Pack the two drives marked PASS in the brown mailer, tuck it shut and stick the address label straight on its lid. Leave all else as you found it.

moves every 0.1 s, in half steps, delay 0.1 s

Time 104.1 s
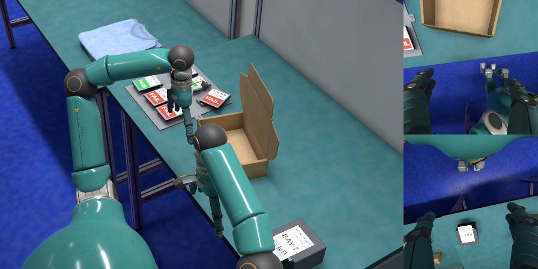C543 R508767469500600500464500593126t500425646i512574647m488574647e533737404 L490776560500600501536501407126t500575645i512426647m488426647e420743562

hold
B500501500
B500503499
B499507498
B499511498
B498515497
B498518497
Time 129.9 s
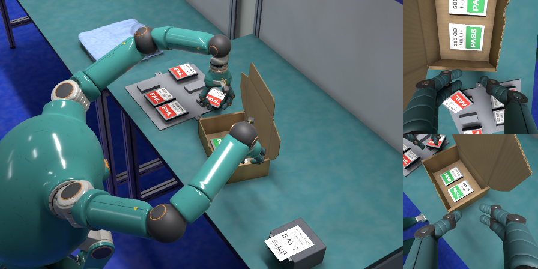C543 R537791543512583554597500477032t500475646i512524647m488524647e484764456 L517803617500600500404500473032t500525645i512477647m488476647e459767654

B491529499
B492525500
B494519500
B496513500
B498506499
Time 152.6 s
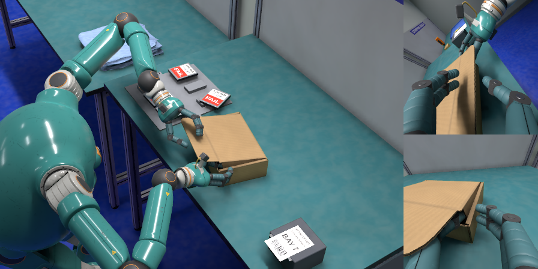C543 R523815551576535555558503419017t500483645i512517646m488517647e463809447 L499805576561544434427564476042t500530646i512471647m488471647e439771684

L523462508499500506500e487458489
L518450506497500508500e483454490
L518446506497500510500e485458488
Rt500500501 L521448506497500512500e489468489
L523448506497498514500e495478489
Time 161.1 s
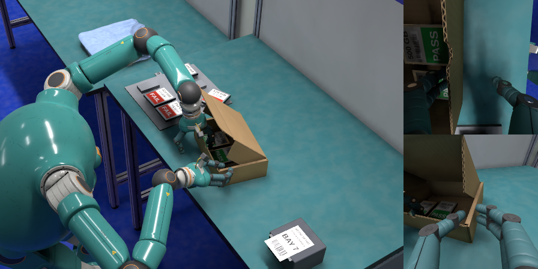C543 R524815551576535555558503418018t500482646i512517646m488517647e463809447 L501825589510599504406511469079t500549646i512452647m488452646e459765651

L492444495503500492500
L493436493503500488500i500500499
L493442493503500488500
L494456495503500492500
L498474498503500494500
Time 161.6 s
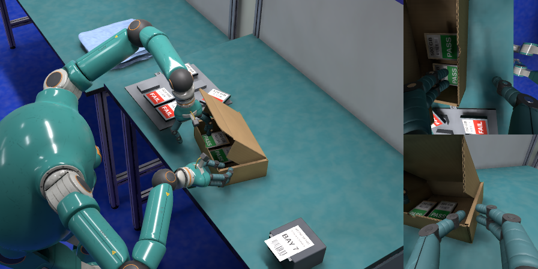C543 R524815550576535555558503418018t500482646i512517646m488517647e462809447 L499812588518598506407519469079t500549646i512452646m488452646e455757651

L500488498
hold
hold
hold
L500510504490500501500
L501518506480502502500
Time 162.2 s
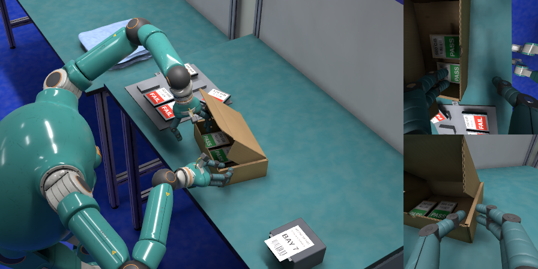C543 R524815551576535555558503418018t500482646i512517646m488517647e462809447 L499809588520598507407521469079t500549646i512452646m488452646e454755650

L501526510472502501500
L501530512468502501500
L499536512468500501500e483536565
L499540510468502501500
L499544508472502501500
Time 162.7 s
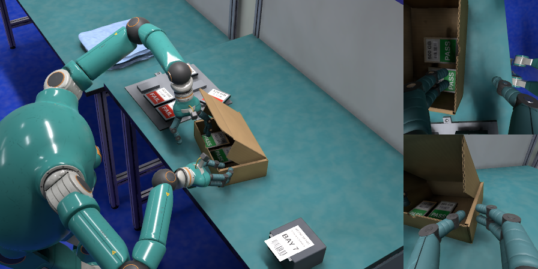C543 R524815551576535555558503418018t500482646i512517646m488517647e462809447 L499816589519597482407512466079t500549646i512452646m488452646e452763664

L501544508478502502500
L500536504488502501500
L500526500
L500520500
Rt500501500 L502518500
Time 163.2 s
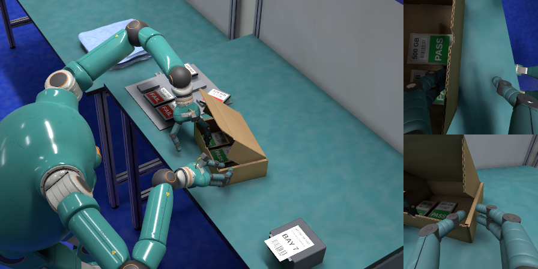C543 R524815550576535555558503418018t500482646i512517646m488517647e463809447 L499826590518593467406507467079t500549646i512452646m488452646e450773674

hold
L500512500m500499501
hold
Rt500499500
hold
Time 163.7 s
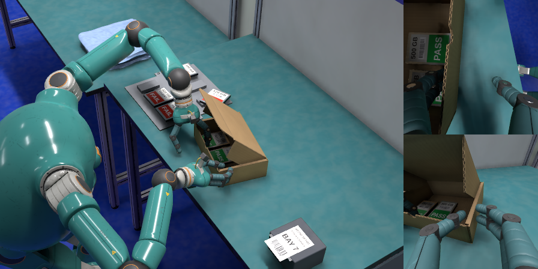C543 R523815551576535555558503418017t500483645i512517646m488517647e463809447 L499827590520592467406508467079t500549646i512452646m488452646e450773674

L506512499
L510514497
L513516493
L513514493
L513514491m500498502
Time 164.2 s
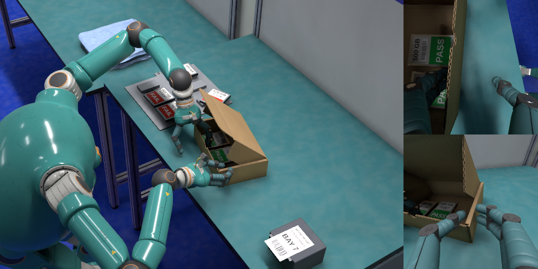C543 R523815551576535555558503418018t500482645i512517646m488517647e463809447 L500827589520592467406509466079t500549646i512452646m488453646e450773673

L513514491
L513514493m500497502
L511516495
L509516495
hold
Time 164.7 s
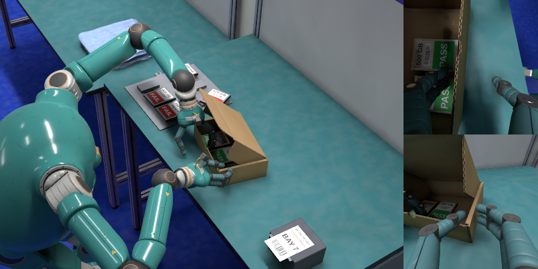C543 R523815551576535555558503418018t500482645i512517646m488517647e463809447 L503827588520592467406509466079t500549646i512452646m488453647e452773670

Lm500497501
L502516500
L502516500497500506500
L500516498492500503500m500497501
L499514494484500498500
L497514492480500498500e487518527
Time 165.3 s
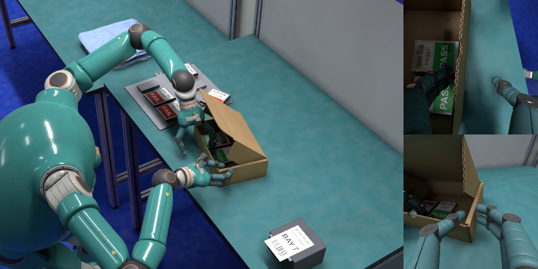C543 R523815550576535555558503418018t500482645i512517646m488517647e463809447 L503827587522591464407509466080t500549646i512452646m488451647e452774671

Rt500499501 L497512492480500498500e488514523
L501512492486500501500m500502501e495514514
L505512492m500505500
L509512493498502504500m500506500
L511512493m500507500
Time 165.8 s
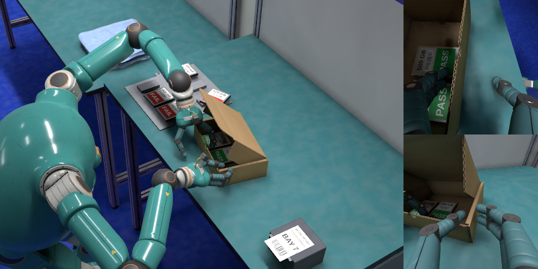C543 R523815551576535555558503418018t500482646i512517646m488517647e462809447 L503827585526585455407510464082t500548646i512452646m488447647e449776675

Rt500499500 L511510495
L510506497
L511506495m500503501
L511506495
Rt500499500 L509506495
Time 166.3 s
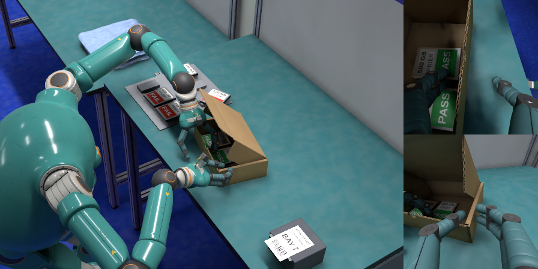C543 R523815550576535555558503418018t500482646i512517646m488517647e462809447 L506828584525585454407509465079t500549646i512452646m488454646e451777674

L506506497m500500501
Lm500498500
L504508498
Lm500497500
Lm500497500
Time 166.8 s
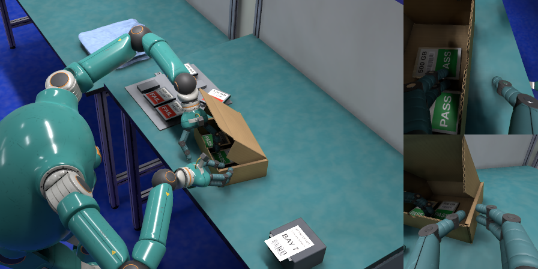C543 R524815550576535555558503418018t500482645i512517646m488517647e463809447 L507828584525585454407508465079t500549646i512452646m488454647e452777673

L500500500
Lm500499500
L500498500t500496500i500505500m500504500
L500496502t500495500i500506500m500505500
L500492504500498498500t500496500
L502492504i500506500m500505500
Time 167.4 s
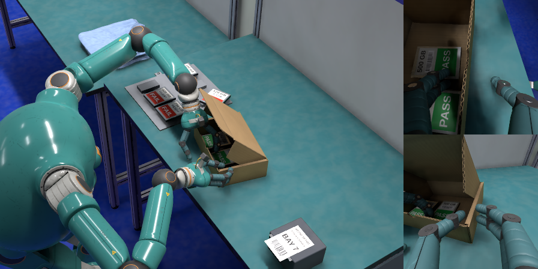C543 R524815550576535555558503418018t500482645i512517646m488517647e462809447 L507828584525585454407508465073t500545646i512456646m488455647e452777673

L502492504502498498500t500498500i500505500m500505500
L500492504t500497500i500505500m500505500
L500492502502498498500t500496500i500505500m500505500
Rt500500501 L500492502t500495500i500505500m500505500
Rt500500501 L500492504502500498500t500495500i500505500m500505500
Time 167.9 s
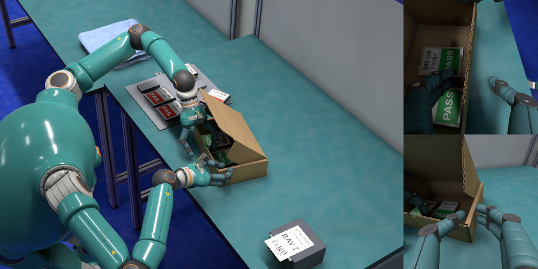C543 R524815550576535555558503418018t500482645i512517646m488517647e462809447 L507826585527586456408510463062t500542646i512463646m488462647e451776673

L500492504502500498500t500495500i500505500m500505500
Rt500500499 L502494504502498498500t500495500i500505500m500505500
L502494504502498498500t500495500i500505500m500505500
L500494504t500495500i500505500m500505500
L500494502502500498500t500495500i500505500m500505500
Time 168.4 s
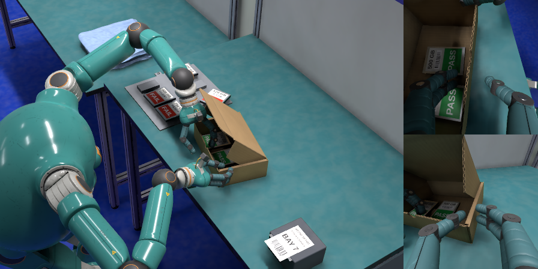C543 R524815551576535555558503418018t500482645i512517646m488517647e462809447 L507824586529586458408512463048t500534646i512469646m488469647e450774674

Rt500500501 L500494502504498498500t500495500i500505500m500505500
L500496504t500495500i500504500m500505500
L500496504504500500500t500494500i500504500m500505500
L502494504504500500500t500494500i500504500m500505500
Rt500499500 L502494502504498498500t500494500i500504500m500505500
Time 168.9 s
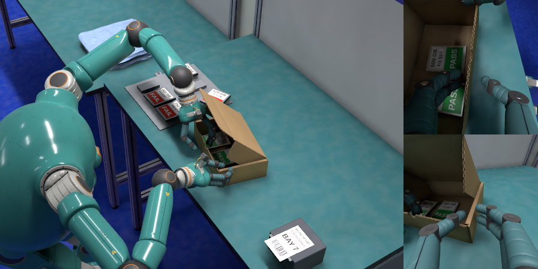C543 R523815551576535555558503418017t500482646i512517646m488517647e463809447 L506822587530587461409514462034t500527646i512476646m488476647e450773673

L500496502504498498500t500494500i500504500m500505500
L500496502504500500500t500494500i500504500m500505500
L500496504504500500500t500494500i500504500m500505500
L502496504504498498500t500494500i500504500m500505500
L502496504506498499500t500494500i500504500m500505500
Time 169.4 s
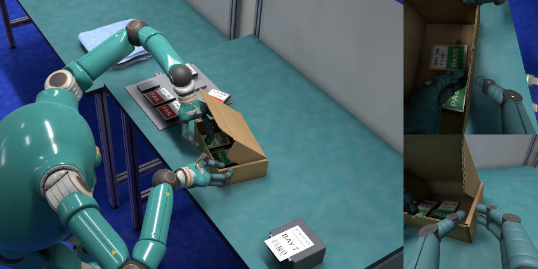C543 R524815551576535555558503418018t500482645i512517646m488517647e463809447 L506821588531588465409517462017t500517646i512482646m488483647e450771672

L500496502506500501500t500494500i500504500m500505500
L500498502506500501500t500494500i500504500m500505500
L500498504t500494500i500504500m500505500
L502498504504498498500t500494500i500504500m500506500
L502498504506498499500t500499500i500504501m500506500
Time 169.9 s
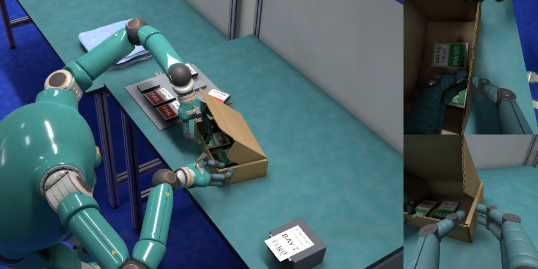C543 R524815550576535555558503418018t500482645i512517646m488517647e462809447 L506820589532590469410519462004t500510646i512487646m488490647e450769671

Rt500500501 L502498502508500501500i500504500m500506500
L502498504506500501500i500505500m500501500
R500506500 L500500504506498501500i500506500m500500499
R500502498 L500500504506498501500i500505500
R502498496 L502494502506500503500t500488495i500505497m500510496
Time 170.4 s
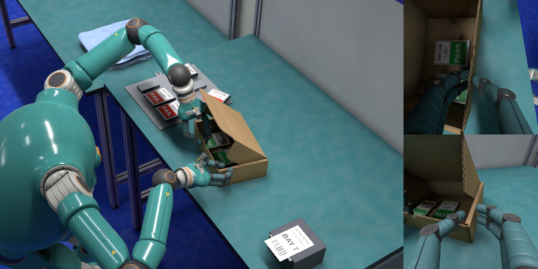C543 R523815550576535555558503418018t500482646i512517646m488517647e462809447 L506819590532591475410521462001t500511647i512493647m488492647e450767669

R506494499 L504488500503500506500t500480489i500511493m500516493
R510486499t500501499 L510476499503500512500t500473484i500516490m500521490
R512480497500500500500 L514464499502500516500t500475485
R517474496 L517458496504500519500
R519472496 L519452496504500521500t500476487e515480455
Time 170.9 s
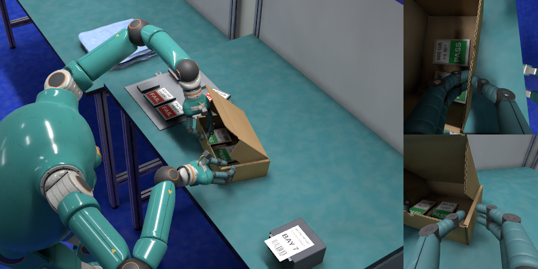C543 R526811550576535555558503418018t500481646i512517646m488517647e463806447 L509813590520595478408511463000t500508645i512494646m488494647e454765663

R519474496 L521454494504500521500
R519476496 L521458496504500521500
R519480496 L521464496504500519500
R519482496 L521468496504498517500
R517486496 L517474496503498512500
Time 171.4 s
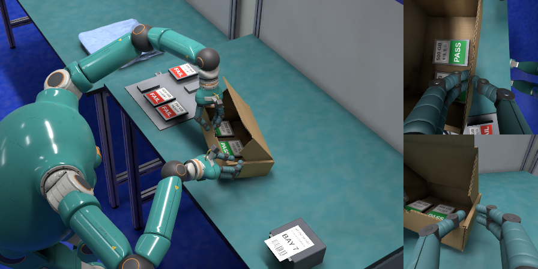C543 R531805549576535555558503418018t500482646i512517646m488517647e464804448 L513803589504598481407496463000t500508646i512494646m488494647e458763651

R514488497 L514478497503500510500
R510490499 L514480497501500510500
R510492497 L512484497501500508500
R508494497 L510486497501500506500
R506496499 L506490499502500504500
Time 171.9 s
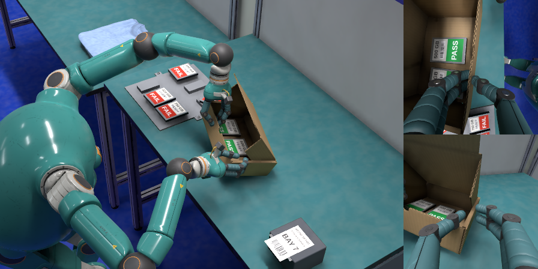C543 R534802548576535555558503418018t500482645i512517646m488517647e465803448 L516798588493598483408487463000t500508646i512494646m488494647e461762637

hold
L502498500t500477487i500516492m500521489
hold
hold
R496504502 L496504502498498496500
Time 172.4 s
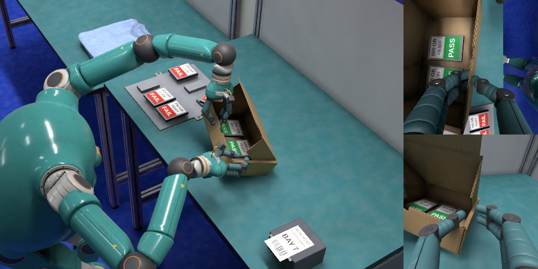C543 R535801548576535555558503418018t500482645i512517646m488517647e465803449 L517797588492598484408487463000t500508646i512494646m488494647e461762635

R492510503 L490512503499498492500
R483516506 L483522506497500486500
R479520506e493500493 L477530506496500481500
R477524506 L473538505494500477500
R475528506 L473544505492500475500
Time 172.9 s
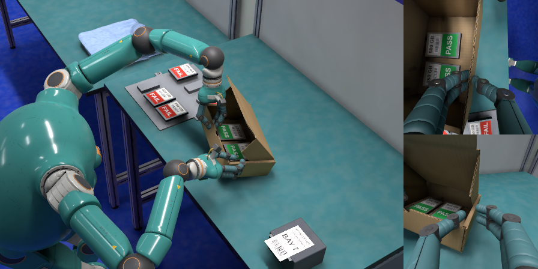C543 R531805549576535555558503418017t500482645i512517647m488517647e465803448 L513803589504598482407497463000t500508646i512494646m488494647e459762647

R475532506 L475546506492500475500
R477530506 L478546504494500475500e472506559
R479528504 L479542504494500477500e477506546
R482524502 L484536502496500481500e482508536
R488520503 L488528501495500485500e487506525
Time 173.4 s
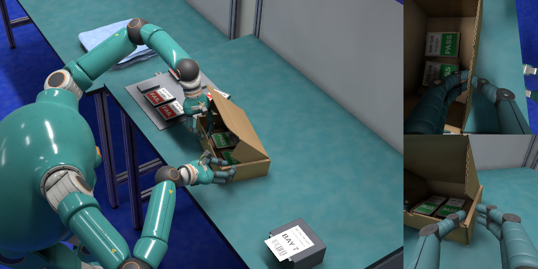C543 R525813550576535555558503418017t500483645i512517646m488517647e463807447 L508815590526594477409516463000t500508646i512494646m488494647e452764664

R492516503t500499500 L492522501497500492500t500482491i500512494m500517492
R496510502 L496512502498500496500t500494497i500504498m500506497
R498506500 L498504500t500501500i500499500m500499500
R498508500 L500500500500500498500t500502500i500498500m500498500
Re500514500 Lt500503500i500497500m500497500
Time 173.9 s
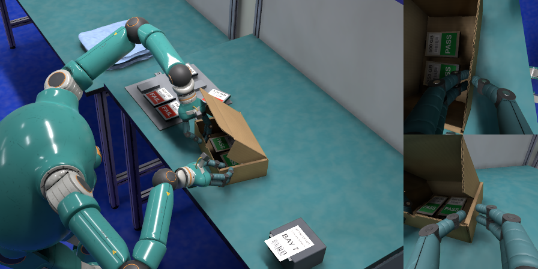C543 R524815551576535555558503418017t500483645i512517646m488517647e463809447 L506819590531592476410521462000t500510646i512492646m488493647e450766668

R500508498t500498500 L500498500t500504500i500496500m500496500
L500494500t500512499i500488500m500487500
R500508500 L498480500498498498500t500519500i500480501m500480500
L494462497497498494500t500515500i500483501
Rt500499501 L485442492495498491500t500509500i500489500
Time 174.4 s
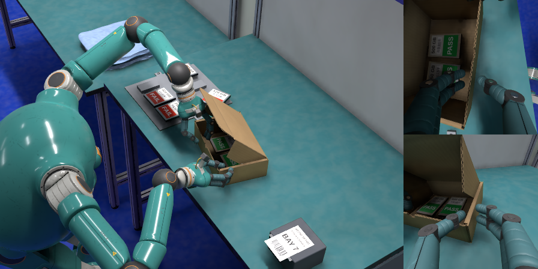C543 R524815551576535555558504418018t500482645i512517646m488517647e463811447 L506815590534591475411523462035t500527646i512475647m488476647e449764669

R500506498498498500500t500493501i500505500m500505500 L473430487493500491500
R500502496498492500500t500483501i500514500m500513500 L456422477487504491500e468468515
R503498494500484498500t500471500i500521500m500521500 L443420470483508490500e464468518
R501490494500478496500t500470499i500518500 L447410469481510490500
R505482492502472496500t500476498 L463402470481512490500
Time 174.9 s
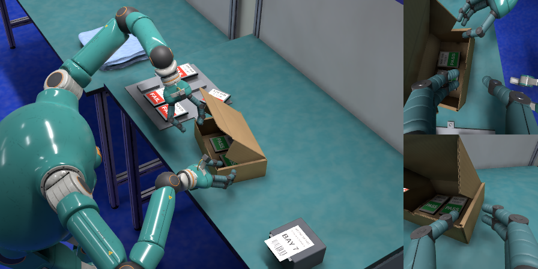C543 R524815550570534563566503425058t500459646i512534647m488534647e458805443 L494794583541583462411526462042t500530646i512471646m488471647e441757673

R511482495502470496500t500488498 L485396472479512490500
R515488495502470496500t500505500 L504400478479512490500
R516492498502474496500t500511501 L527422487481510492500e500496496
R518494498502480496500t500511501 L545444494485508492500
R518498498502482498500t500506501 L554456499487506493500
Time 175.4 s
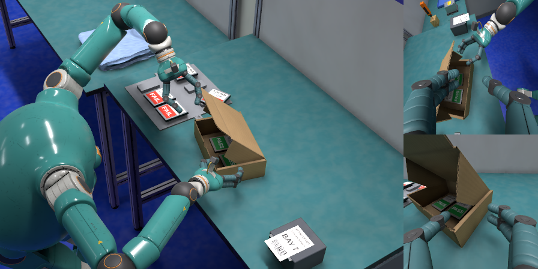C543 R527811549554531578582502443064t500457645i512539647m488538647e454792441 L497770578543572445410528467042t500530646i512471646m488471647e440755672

R520498498502482498500 L562468502487508493500
R520498500502478496500 L572478503485508492500
R520500502502476496500 L578492506485508492500
R522498502502472496500 L578510508485508492500
R522496502502472496500 L573524511485506492500
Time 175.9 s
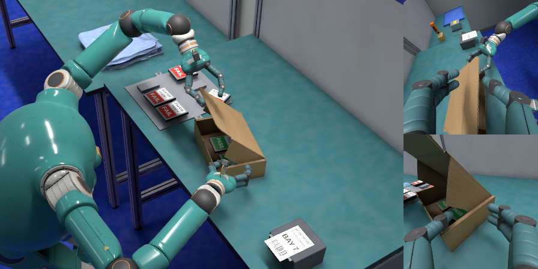C543 R532811549540528587591501458062t500459646i512539647m488538647e457801443 L514765579543562434410530470042t500530646i512471646m488471647e446760670

R516498502502478496500 L559526510488504495500e520536498
R510498501502486498500 L541520508492504495500e512524499
R504500500502492498500 L522512502494502495500
R504498500500496498500 L510506501
R502500500500498500500
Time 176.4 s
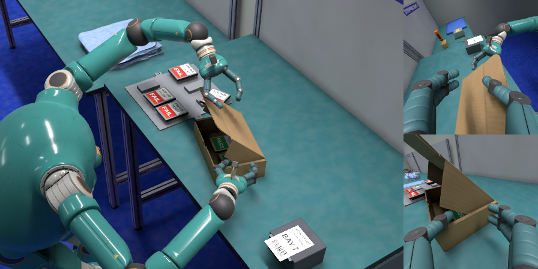C543 R534810550526526593596500473062t500459646i512539647m488538647e464814448 L526770580543554428410531470042t500530646i512471646m488471647e451769669

hold
L500500500
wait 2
R503506510500502500500
R506512519500504500500
R508514523500504500500
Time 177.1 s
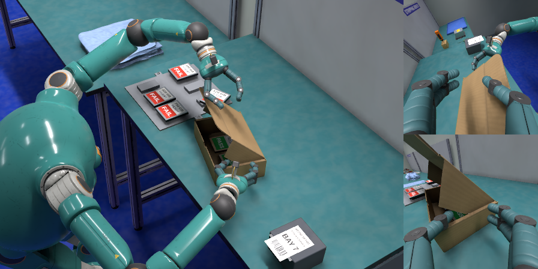C543 R535810550526526593596500473062t500459646i512539647m488538647e464815449 L526770580543554428410531470042t500530646i512471646m488471647e451769669

R510514521500504500500
R511512513
R511512507 L498502500
R508514503 L490508499500502500500
R504512500 L482516498500502498500
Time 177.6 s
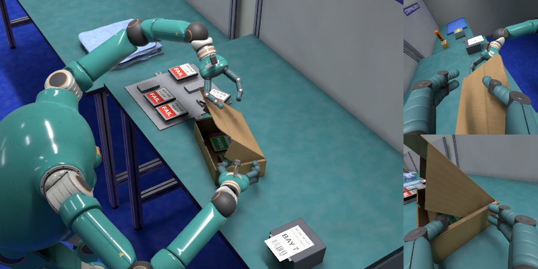C543 R538814555529526592596500470062t500459646i512539647m488538647e467817452 L525770580543554428410531470042t500530646i512471646m488471647e451769670

R502510498 L474522497500504496500
Rt500501500 L470524497503504494500
L470526495503504492500
L473528493503502490500t500495500i500504500m500505500
Rt500502500 L476532496503502488500i500510500m500511500
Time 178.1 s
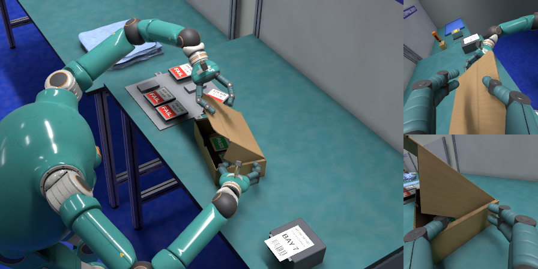C543 R538815555529525592595501470063t500459646i512539647m488538647e467818452 L519776580543554427411536473042t500530646i512471646m488471647e448771675

L482536496506500484500t500494500m500505500
L490540497506500482500t500495500i500505500m500506500
L498542498506500481500t500495500i500503500m500504500
Rt500503500 L510544501506500479500t500496499i500503499m500506499e493508511
L520542504506500477500t500491497i500509498m500510497e495510510
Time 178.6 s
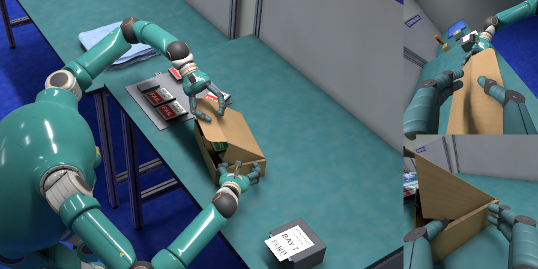C543 R538815555529526592595501470062t500459646i512539647m488538647e467817452 L515784579551550429417550475023t500520645i512480646m488479647e445773680

L527540509506500484500t500502501i500501500m500501500e502514504
L535540512505500494500t500506503m500498501
L539538512t500510504
L541542514504498504500t500512505
L533540513t500513506m500499500
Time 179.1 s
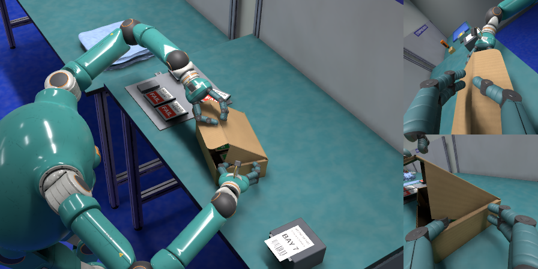C543 R538815555529526592595500470059t500462646i512539647m488538647e467818452 L520790580556544429424560477012t500512642i512482646m488482647e445777681

Rt500499499 Lt500515506
Rt500498499 Lt500512504
hold
Rt500498500
Lt500501501
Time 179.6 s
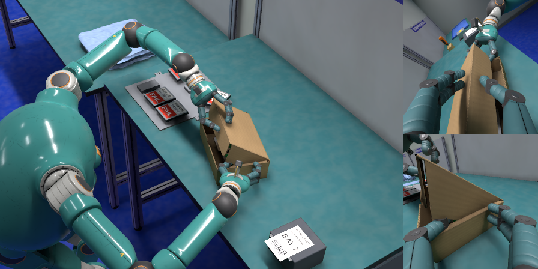C543 R538815555529526592595501470060t500461645i512539647m488538647e467817452 L522794581555546430422559477026t500525647i512482646m488482647e446778681

Lt500499500
Rt500498500 L506506499t500495498i500501500m500502499
L508508499503502494500t500490497i500503500m500504499
L508512499503504490500t500490497i500504499m500505499
Rt500498500 L508514501503504488500i500503499
L510514501505504486500m500505499
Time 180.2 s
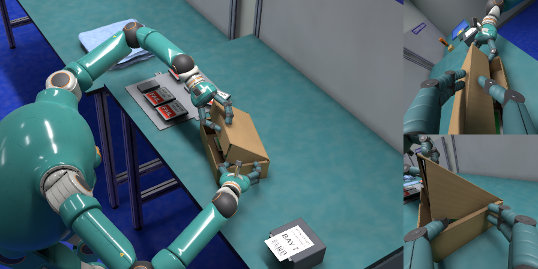C543 R538815555529525592595501470061t500461645i512539647m488538647e467817452 L522794581556544430425563480020t500520646i512485646m488482646e446779681

L510516501505504488500t500494498i500502499m500506498
Rt500497500 L510516501503504492500t500494498m500507498
Lm500505499
Lt500496499
Lm500504499
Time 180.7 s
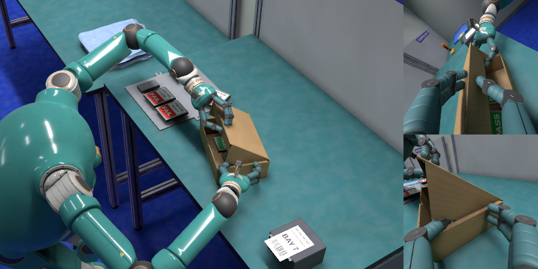C543 R538815555529525592595501470061t500460645i512539647m488538647e467817452 L523795581557541428430569484016t500518645i512486645m488483646e446781682

Lt500497499
R494506497
R486504495 Lm500505499
R475500491 Lm500506499
R465494488t500497500
R466490482
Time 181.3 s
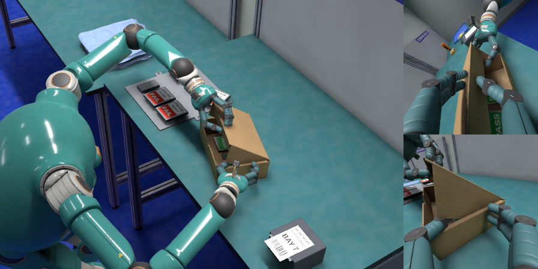C543 R535814554529526592595501470062t500459645i512539647m488538647e464816449 L523796581557541429430569484016t500518645i512487645m488484646e446781682

R477486468t500499501
R491484453t500507500i500493500m500493500
R504480444500500500500t500512500i500488500m500488500
R512478445t500512500i500488500m500488500 L502506500500498496500
R515478455t500512500i500488500m500488500e489488491 L498514500503498488500
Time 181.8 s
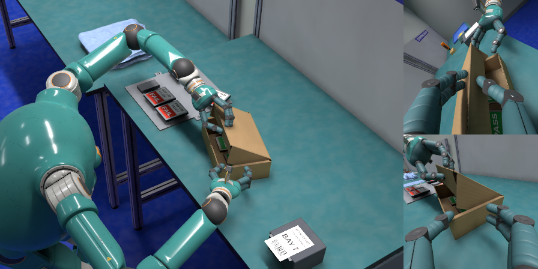C543 R531811545529526592595500470054t500463646i512534647m488534647e458813444 L523797581557542429429569484016t500519645i512487645m488484646e446781681

R513484469t500511500i500495500m500495500 L490524499506500482500t500497499i500499500
R508492483t500506500i500495500m500495500 L486534497507500475500
R505496492t500502500i500499500m500498500 L484540496507500473500t500498499m500503499
Rt500506498i500494499m500493499 L486540497505500472500t500499500i500501500m500501500
Rt500502500i500499500m500499500 L490532497504500482500t500501500i500499500m500499500
